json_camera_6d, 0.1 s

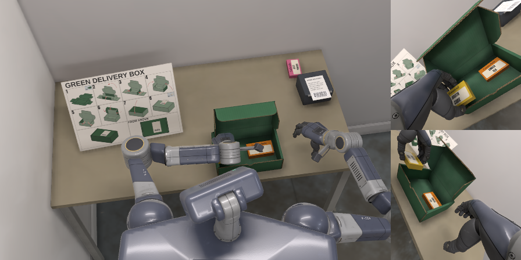R 399 51 1846, -6 42 91, -60 -74 30, 78, tips 15 0 124, 21 93 126, 4 93 125, -12 94 122, -27 95 107. L 120 86 1842, 4 53 84, 12 84 -53, 45, tips 16 -15 125, 21 -75 125, 4 -75 125, -13 -74 122, -27 -90 109. Base. Camera 2539, -5 -54 -84
{"right": {"position": [0.399, 0.051, 1.846], "rotation": [-0.797, 0.528, -0.294, -0.602, -0.739, 0.302], "gripper": 0.078, "thumb": [0.015, 0.000, 0.124], "index": [0.021, 0.093, 0.126], "middle": [0.004, 0.093, 0.125], "ring": [-0.012, 0.094, 0.122], "little": [-0.027, 0.095, 0.107]}, "left": {"position": [0.120, 0.086, 1.842], "rotation": [0.992, -0.119, 0.027, 0.116, 0.837, -0.534], "gripper": 0.045, "thumb": [0.016, -0.015, 0.125], "index": [0.021, -0.075, 0.125], "middle": [0.004, -0.075, 0.125], "ring": [-0.013, -0.074, 0.122], "little": [-0.027, -0.090, 0.109]}, "base": [0.000, 0.000, 0.000]}

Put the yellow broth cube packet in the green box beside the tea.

{"right": {"position": [0.399, 0.051, 1.846], "rotation": [-0.796, 0.529, -0.294, -0.602, -0.739, 0.302], "gripper": 0.078, "thumb": [0.015, 0.001, 0.124], "index": [0.021, 0.094, 0.125], "middle": [0.004, 0.094, 0.125], "ring": [-0.012, 0.094, 0.122], "little": [-0.027, 0.095, 0.107]}, "left": {"position": [0.149, 0.065, 1.874], "rotation": [0.992, -0.126, 0.027, 0.121, 0.838, -0.533], "gripper": 0.030, "thumb": [0.016, -0.026, 0.123], "index": [0.021, -0.068, 0.124], "middle": [0.004, -0.073, 0.125], "ring": [-0.013, -0.072, 0.121], "little": [-0.027, -0.090, 0.109]}, "base": [0.000, 0.000, 0.000]}
